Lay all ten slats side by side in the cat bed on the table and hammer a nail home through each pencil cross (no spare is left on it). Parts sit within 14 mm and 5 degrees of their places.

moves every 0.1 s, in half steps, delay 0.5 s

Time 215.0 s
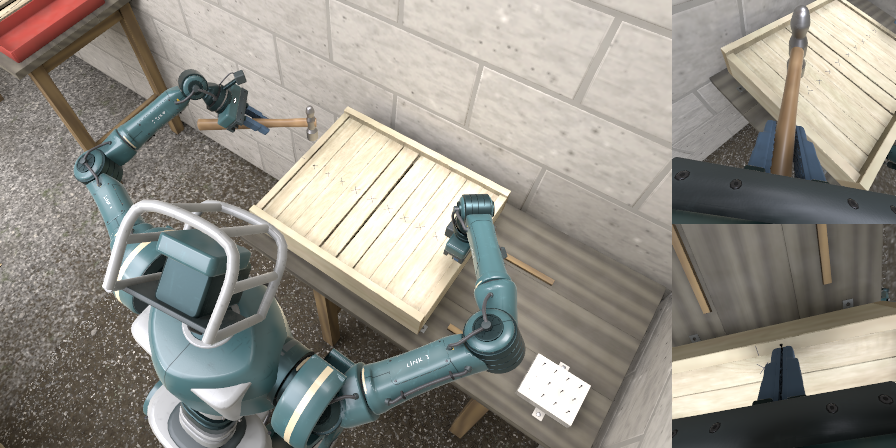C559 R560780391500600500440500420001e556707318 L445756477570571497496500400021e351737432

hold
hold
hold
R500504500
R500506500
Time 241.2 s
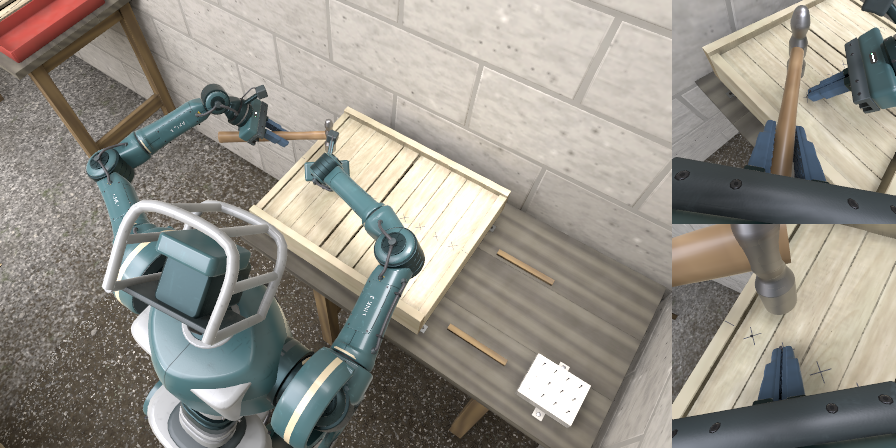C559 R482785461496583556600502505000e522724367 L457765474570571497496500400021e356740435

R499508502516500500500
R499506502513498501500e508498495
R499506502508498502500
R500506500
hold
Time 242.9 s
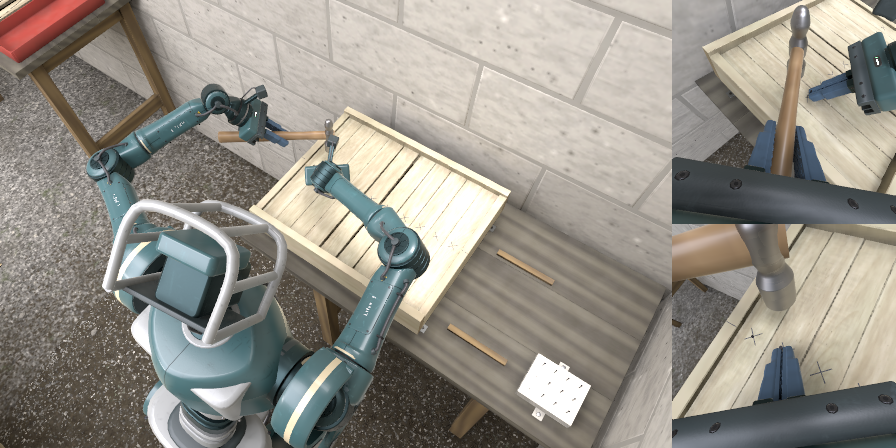C559 R482785461495581559600502505000e523722366 L457766474570571497497500400021e356740435

hold
L500496465522498499500
L498500433539498498500
L485532444530502497500
L473562483
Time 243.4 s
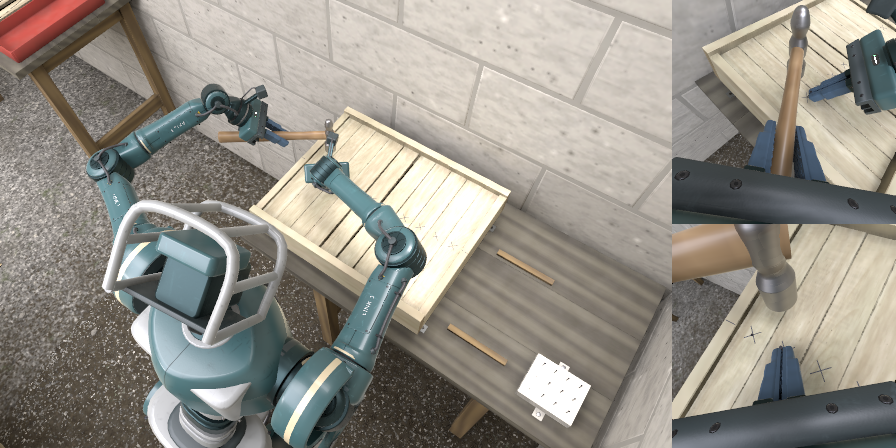C559 R482785460496581558600502505000e522722366 L457765474570571497496500400021e356740435

R500508500497500501500 L483534501
L502484497
L518456494
L522458499501500498500
L500508504
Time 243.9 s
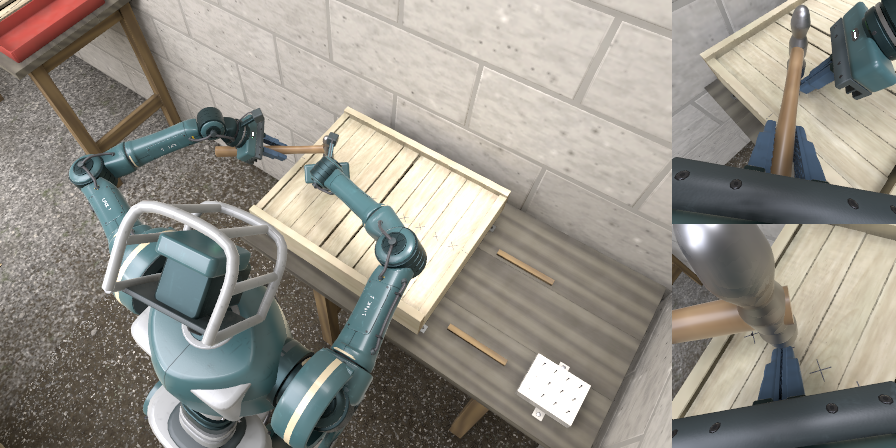C559 R482785460496581558600502505000e522722366 L454772465570570511497518402021e346739428

L477558507
L482538503
L503482495
L516454493
L517460499
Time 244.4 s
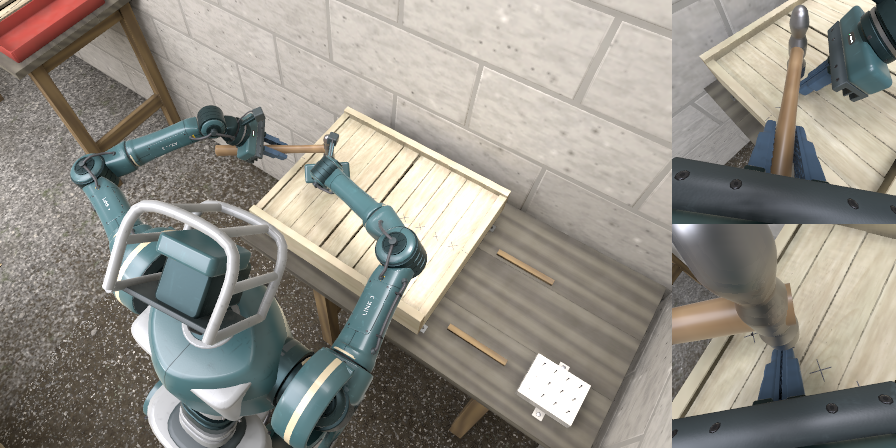C559 R482785460495582558600502505000e522722366 L455768464570570511497518402020e348739430

L499508506
L480552506
L483532501
L503482495500500500500
L518454494
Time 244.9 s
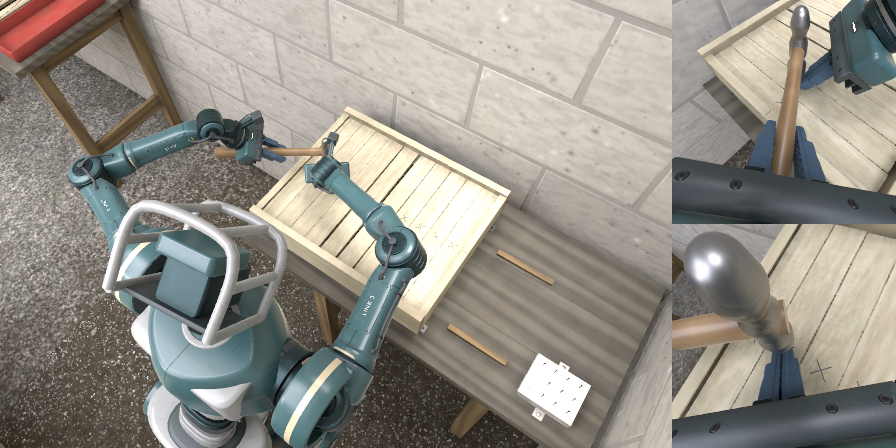C559 R482785460495582558600502505000e522722366 L455767464570571511497518402020e348739430

L520458498e517490515
L500508504
L479558508
L482538503
L501482503497500498500
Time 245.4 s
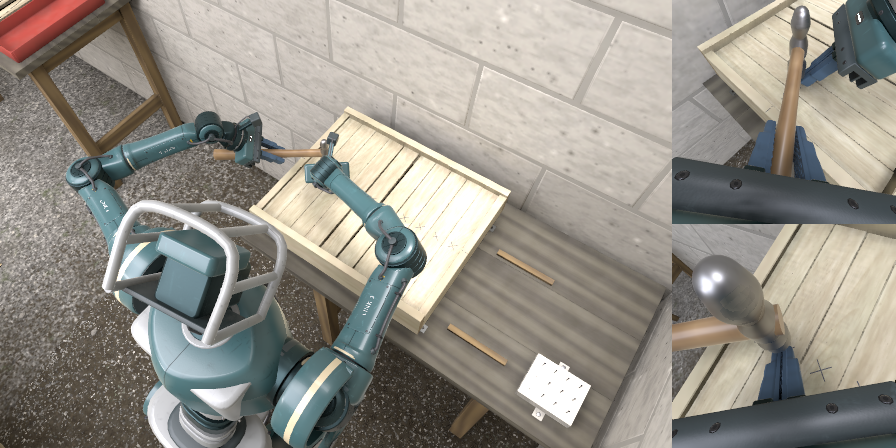C559 R482785460495582558600502505000e522722366 L454769464569571511497518402020e347739429

L519454535480500502500
L525456567465500500500
L519468554472500497500
L506486520
hold
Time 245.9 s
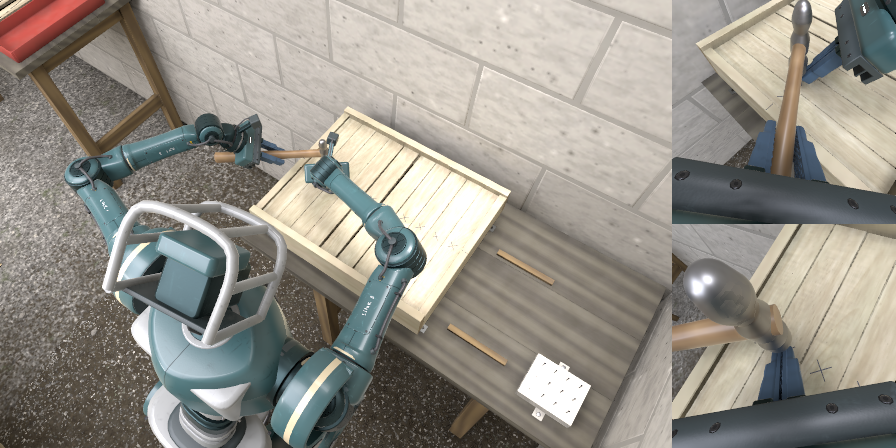C559 R482785460495582558600502505000e522722366 L453771465571570510497517402021e346738429

hold
hold
hold
L502500501
hold
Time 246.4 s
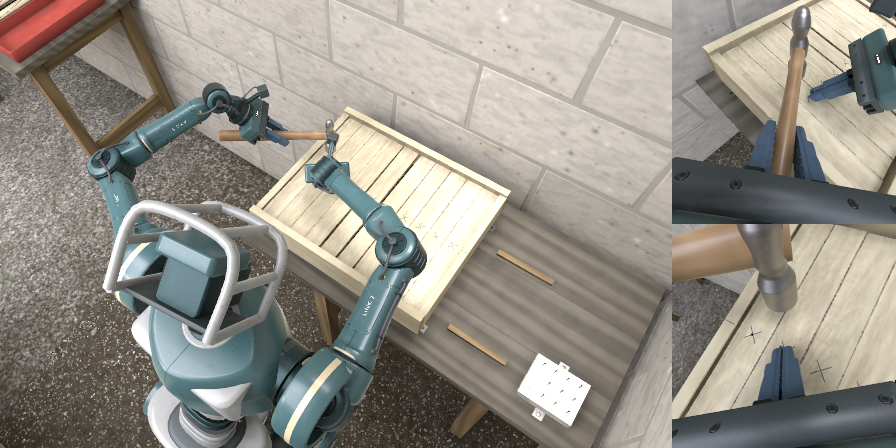C559 R482785460495582558600502505000e522722366 L457765474569572498497500400020e357740435

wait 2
L500494465519500495500
L498496433538500495500
L482532445530502497500
L470566484509502496500
L481540500
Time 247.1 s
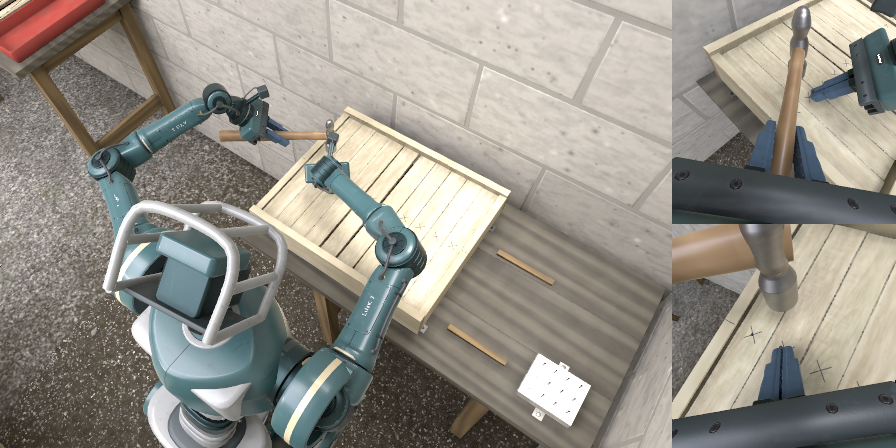C559 R482785460495582558600502505000e522722366 L457766474569572498497500400020e357740435

L502484497
L519450495501500503500
L523452500
L501506505
L475560506
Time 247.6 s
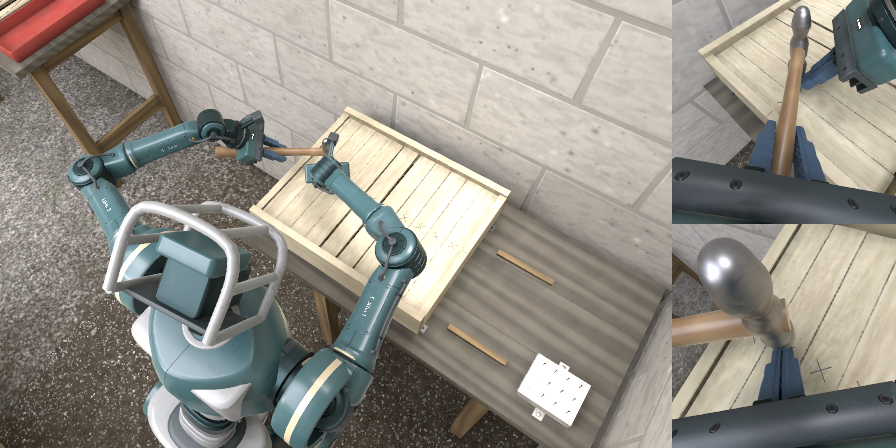C559 R482785460495582558600502505000e522722366 L453774465572569511497519402021e346739428

L478542501
L500486496
L516456496
L518458497
L500506504
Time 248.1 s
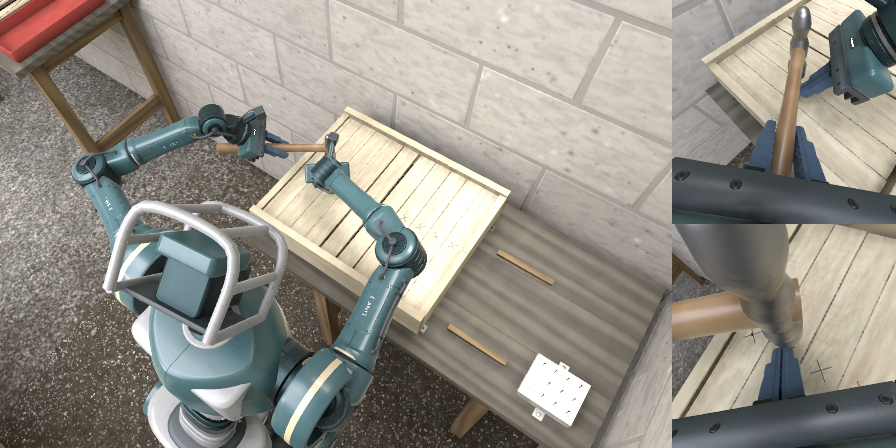C559 R482785460495582558600502505000e522722366 L455770465570571511497519402020e347739429

L479556508
L482536503
L502484497
L520450494
L523452497
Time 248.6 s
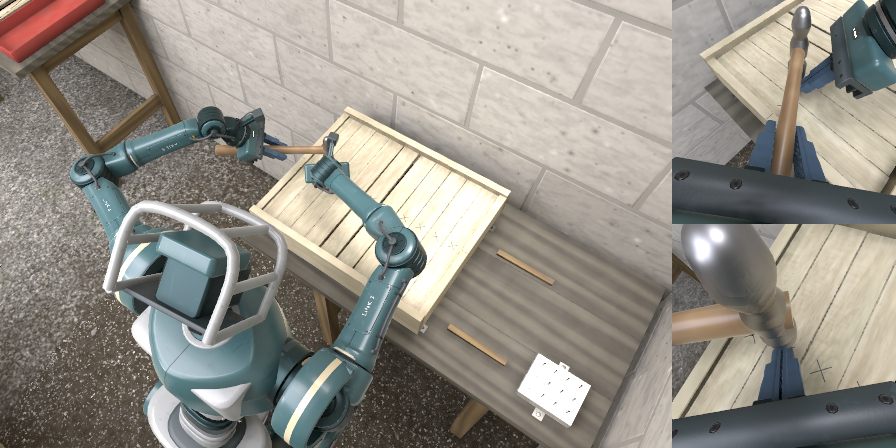C559 R482785460495582558600502505000e522722366 L456767465570571511497519402020e348739430

L500508504
L474564508
L479542504e481492486
L500482496e500488500
L519448493
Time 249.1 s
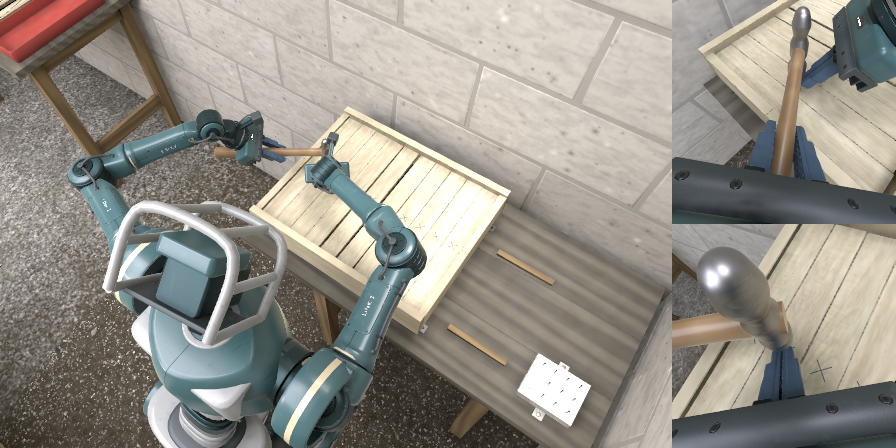C559 R482785460495582558600502505000e522722366 L456768465570571511497519402020e349739431

L521456496
L500508504
L477558507
L480540502
L501484503497500498500
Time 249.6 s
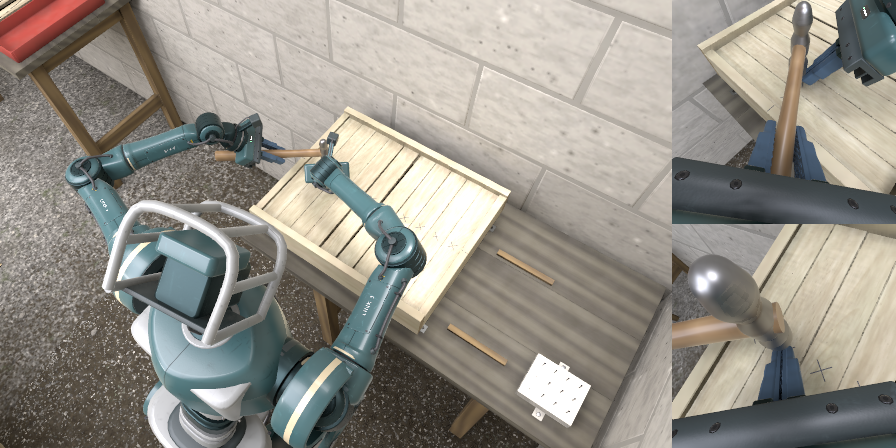C559 R482785460495582558600502505000e522722366 L454770465570571511497519402021e348738430

L519456535478500501500
L524456568465500500500
L521468555472500497500
L508486521
hold
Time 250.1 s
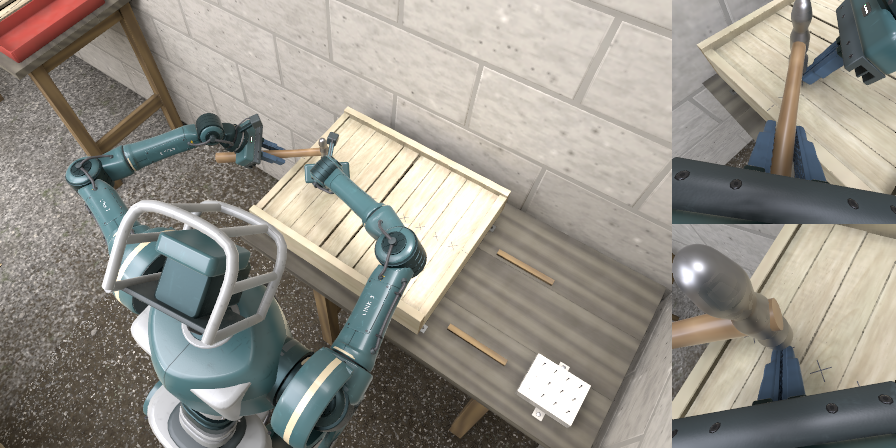C559 R482785460495582558600502505000e522722366 L453773465571570511497518402021e346739429

hold
L498498480511500497500
L496500460521500496500
L493502454525500497500
L493504461521502496500
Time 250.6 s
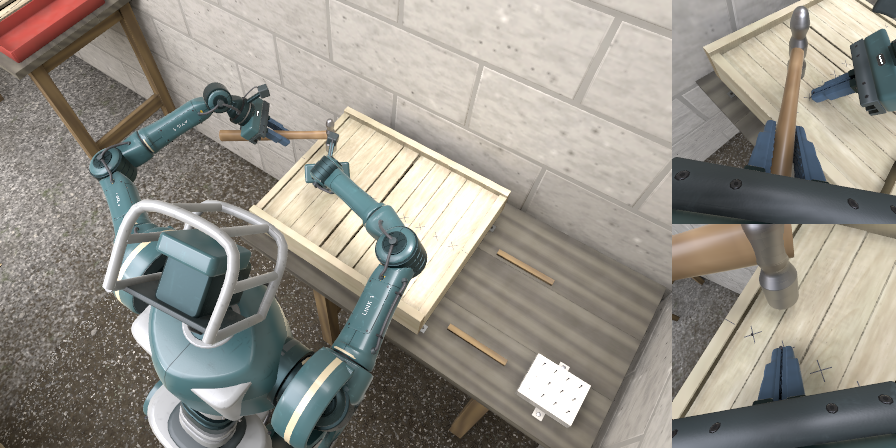C559 R482785460495582558600502505000e522722366 L457766475569572498497500400020e357740436

L491510476512502496500
L490516489504500498500
L494512499
hold
hold
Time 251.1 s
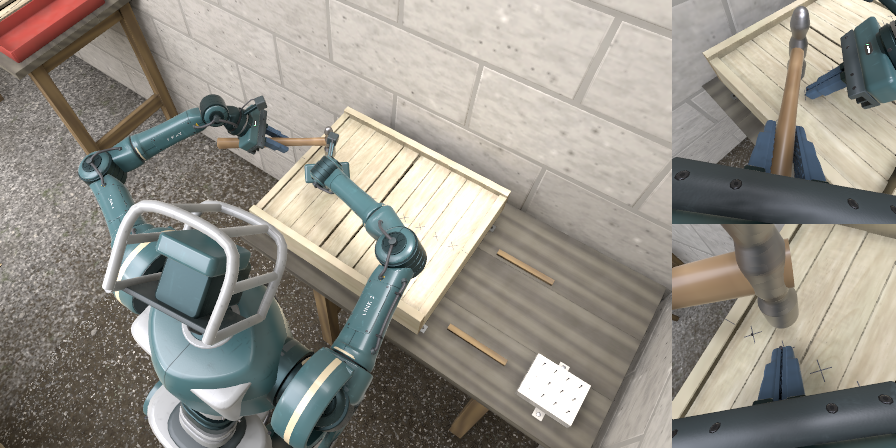C559 R482785460495582558600502505000e522722366 L456767467570571509497515401020e349739431

L500498500
L500496500
L507484497
L512478496
L498512499
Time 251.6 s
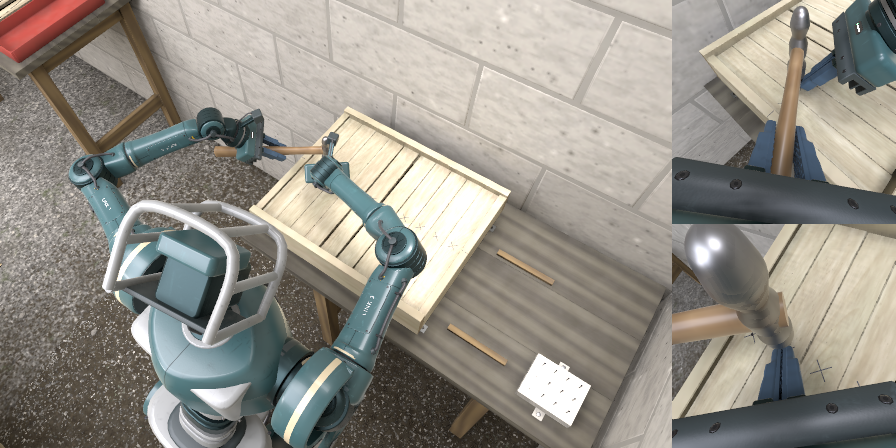C559 R482785460495582558600502505000e522722366 L455769465570571511497518402020e348739430

L480552506
L484532504
L502482497
L519452495
L523452497
L501504503
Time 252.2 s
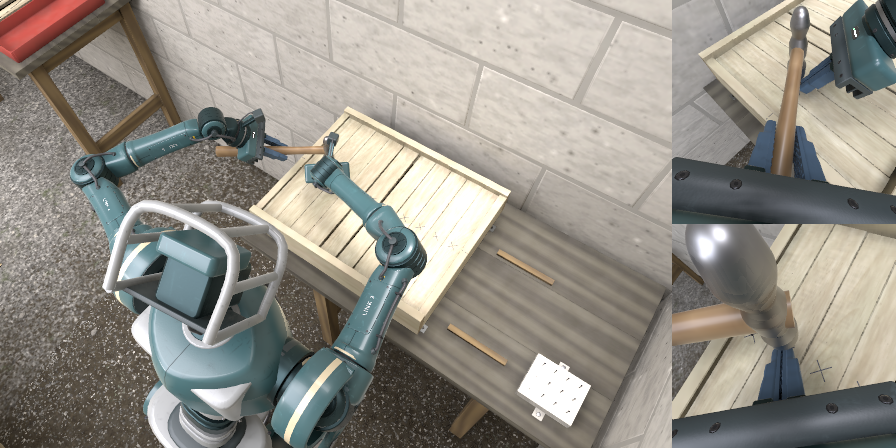C559 R482785460495582558600502505000e522722366 L454772465570570511497518402020e347739429

L475558506
L480542502
L502484497501500498500
L516456496
L520458498
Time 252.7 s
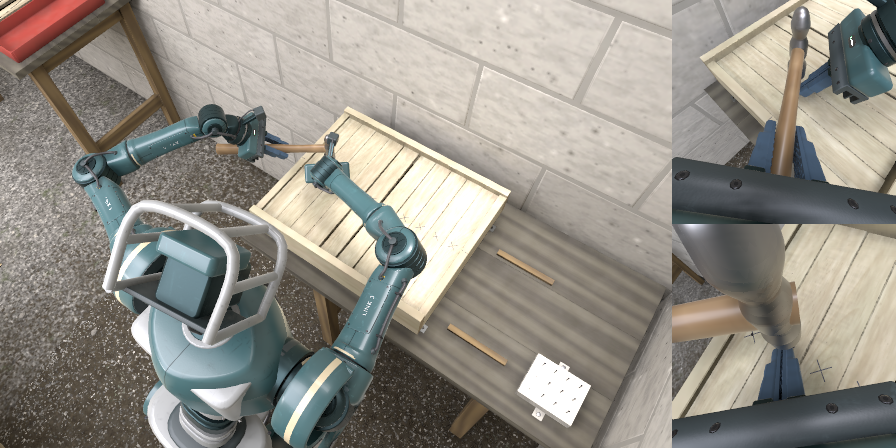C559 R482785460495582558600502505000e522722366 L456767465570571511497518402020e349739430

L501508503
L477554507
L482536503
L502480497
L519446493e517488515
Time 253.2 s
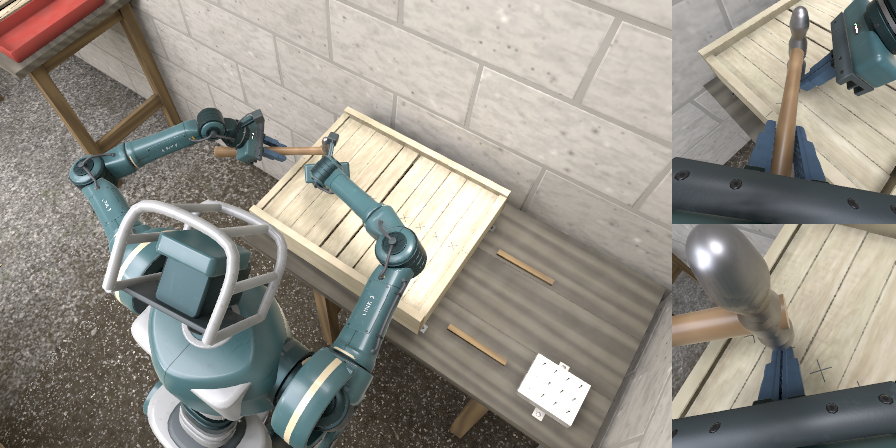C559 R482785460495582558600502505000e522722366 L456767464570571511497518402020e349739430

L521444496
L501502503
L477564507
L482546503
L503486502497500498500
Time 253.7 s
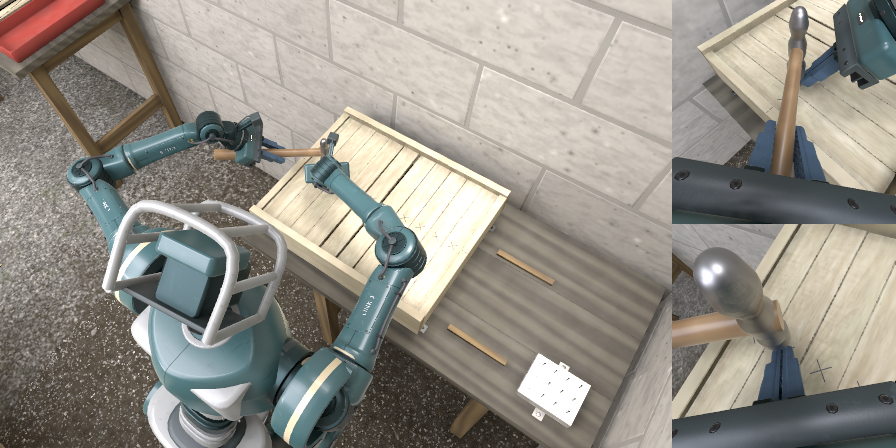C559 R482785460495582558600502505000e522722366 L455769464569571511497518402021e348739430

L515458533481500500500
L518454563464502497500
L515468549471500494500
hold
L500496500
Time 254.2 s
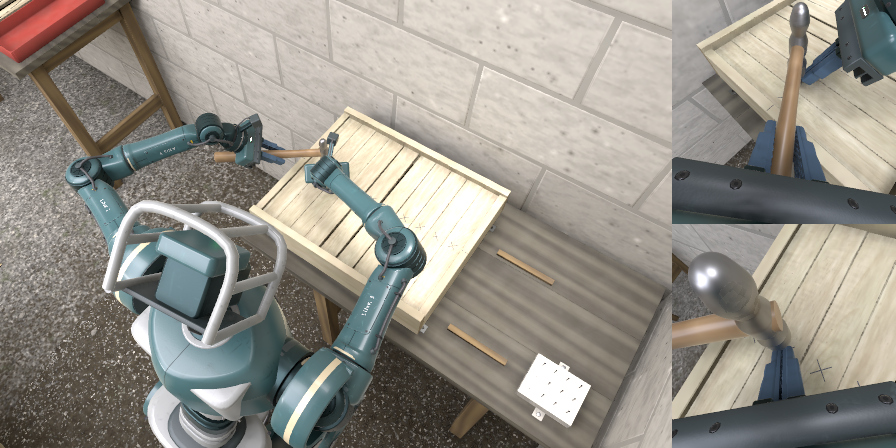C559 R482785460495582558600502505000e522722366 L454772465570570510497517402021e347739429

hold
L498498499
L497500486508500498500
L492504471515500498500
L489506460520500498500
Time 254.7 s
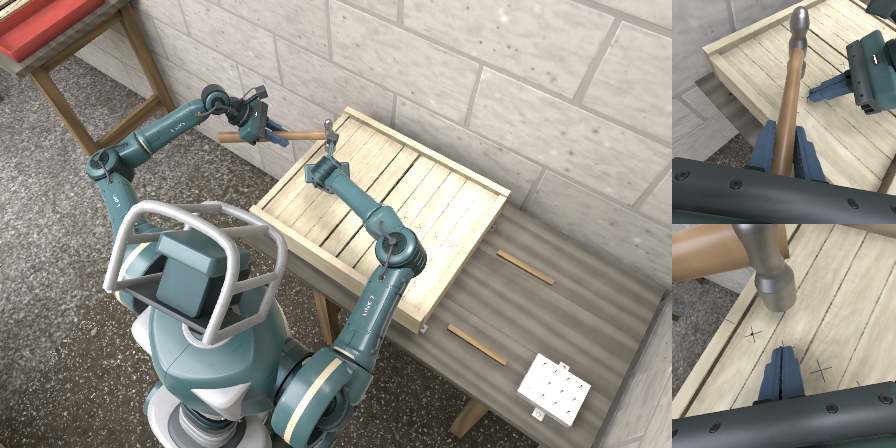C559 R482785460495582558600502505000e522722366 L457766474570571498497500400020e356740435

L491508462520500498500
L495512474514502497500
L497516486507502497500
L498516496
L501512498
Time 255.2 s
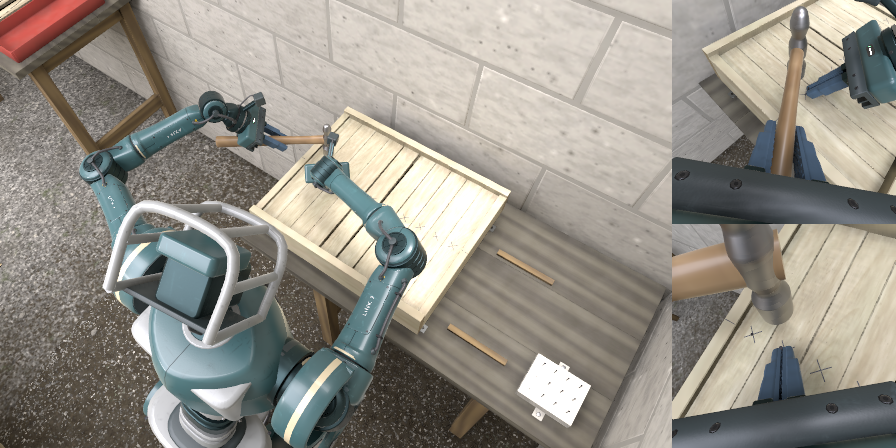C559 R482785460495582558600502505000e522722366 L455767469570571505497510401020e350739432

L500512500
L500508500
L500504500
hold
hold
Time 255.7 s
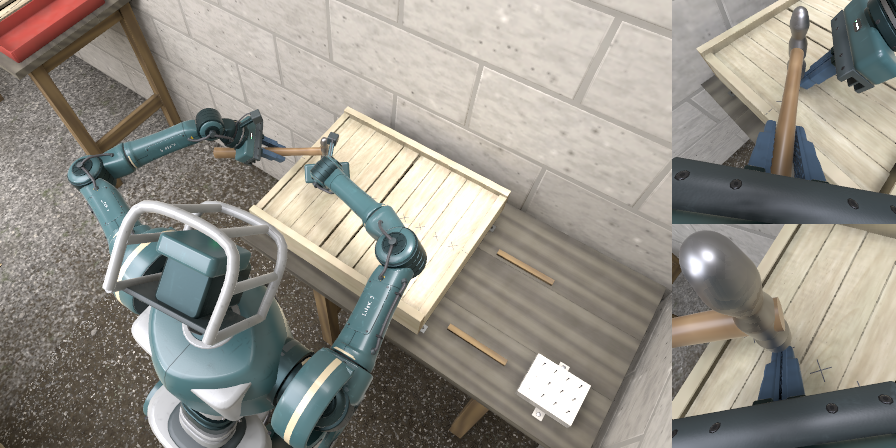C559 R482785460495582558600502505000e522722366 L454771465570571509497516401020e347739429

L500494500
L499490502
L501490503
L502494504
L502500501
L502504501
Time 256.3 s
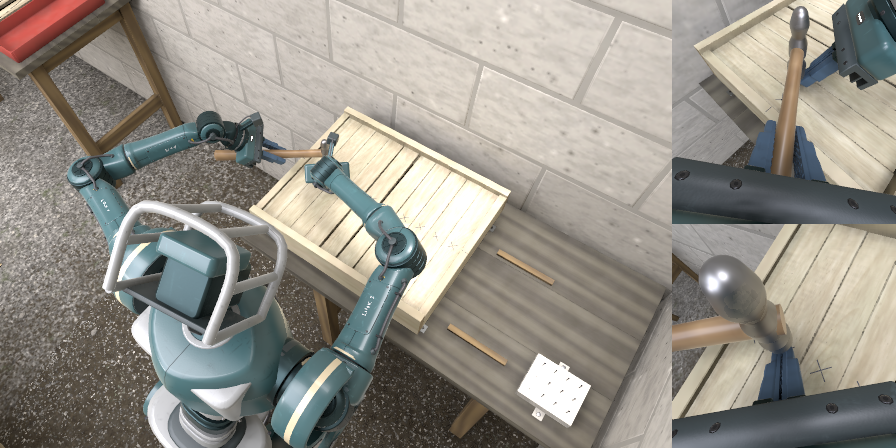C559 R482785460495582558600502505000e522722366 L454772465571570509497516401020e347739429

L500508500
L500506500
hold
L500504500
hold
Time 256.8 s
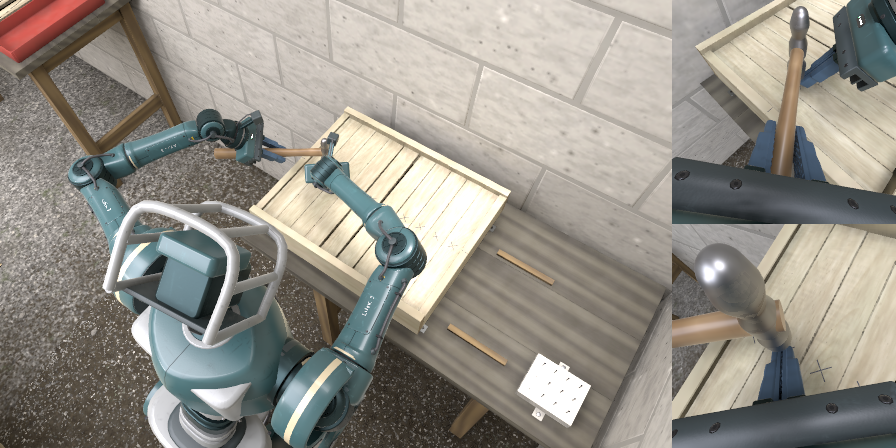C559 R482785460495582558600502505000e522722366 L454772465570571509497516401020e347739429

hold
R500504500
R500502500500500500516
hold
hold
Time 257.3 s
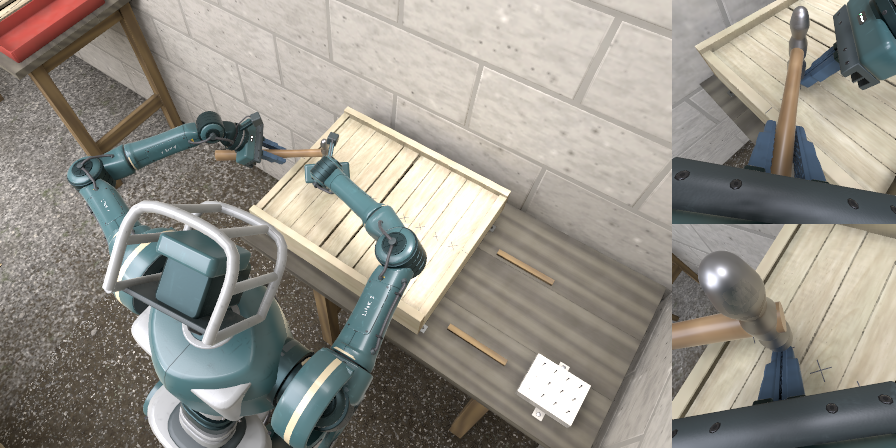C559 R482785460495582558600502505000e522723366 L454772465572569509497516401020e346739429

hold
R499498502502500501500
R499498502509500501500
R500500500518500501500
R500500500522500502500
R500498500522500502500 L501496498501500498500
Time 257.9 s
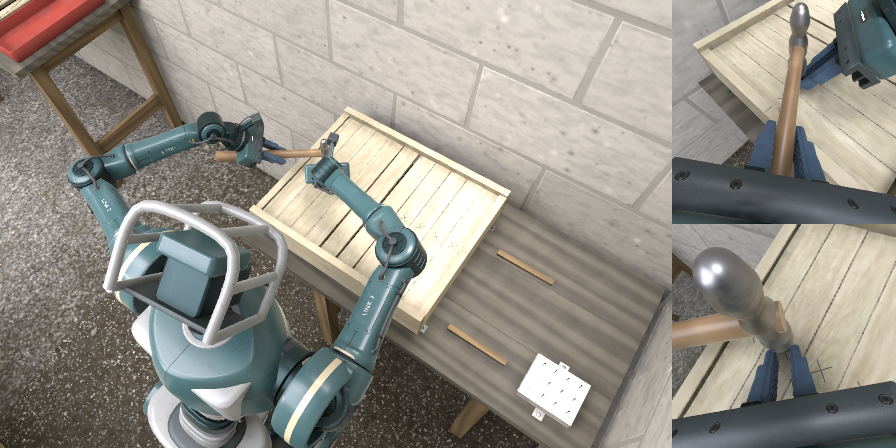C559 R482786460495582558600502505017e522723366 L454773465571570509497516401020e347739429

R500498500513500501500
R500500500 L500496500
hold
hold
hold
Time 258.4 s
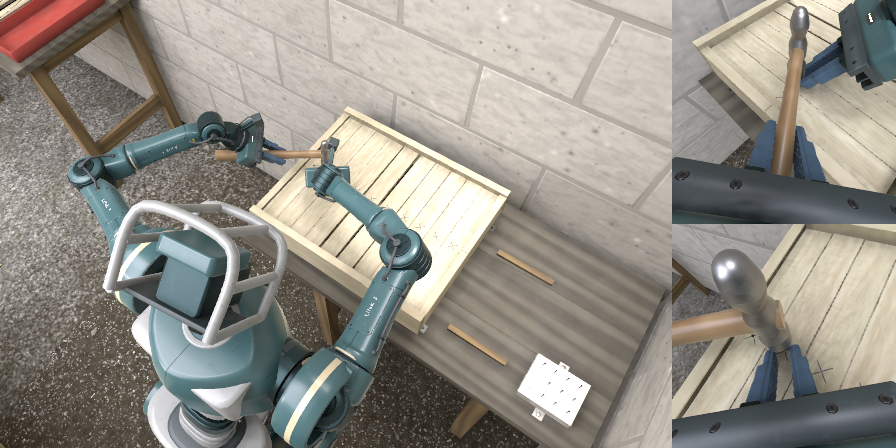C559 R482785461495574567600503505017e526722364 L454773465570571509497516401020e347739429

L499488502
L498478503
L499474506499500497500
L503476511495500497500
L509480524488500497500
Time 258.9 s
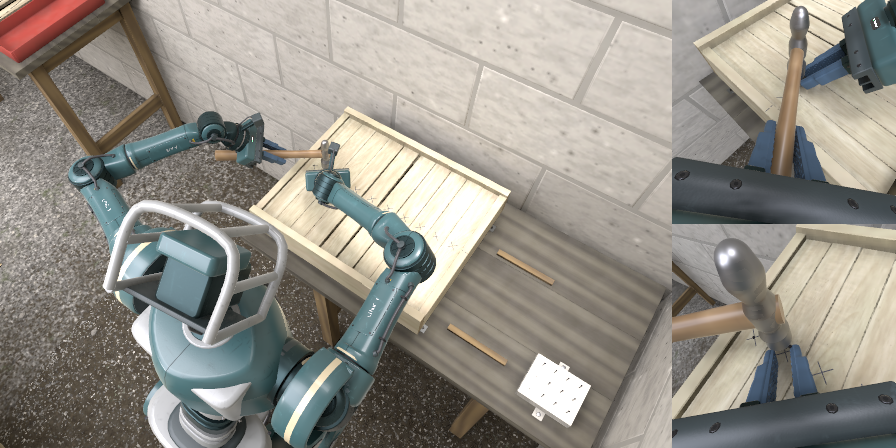C559 R482785461494571570600503505017e526723364 L454773465570571510497517401020e347739429

L514482534483500497500
L516482535482500496500
L515482530483498497500
L508488517489498498500
hold
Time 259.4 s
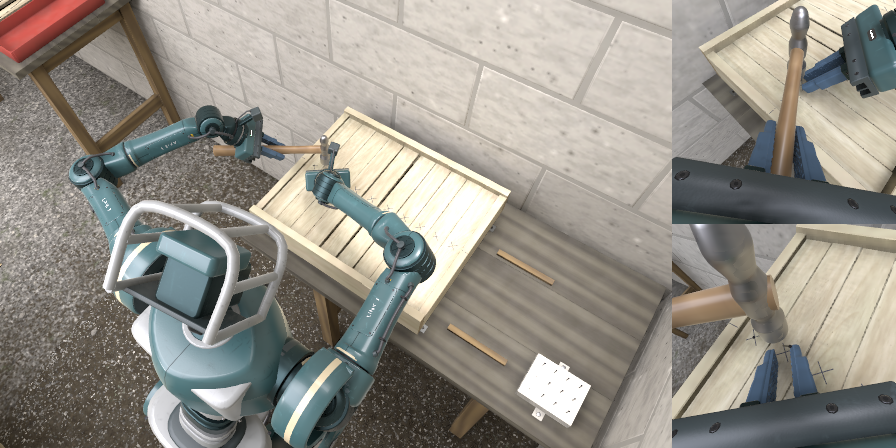C559 R482785461494571570600503505017e526723364 L454769467570571507496514401020e350739431

L500496500
L500496500500500496500
hold
L500498500
L500494500
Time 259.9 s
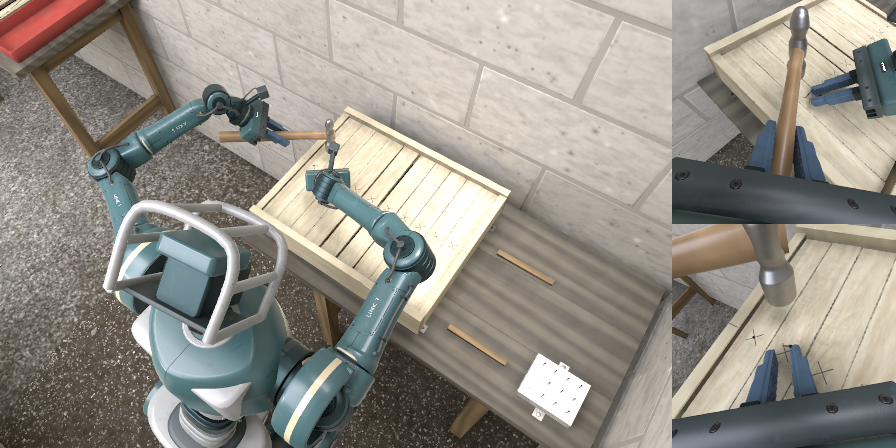C559 R482785461494571570600503505017e526723364 L457766474569572498497500400020e357741435

R501498494 L495480501
R505498489 L489462503
R504498486e509490494 L470458507
R504498486e511488490 L452462513
R503494483505500499500e512492491 L446470516
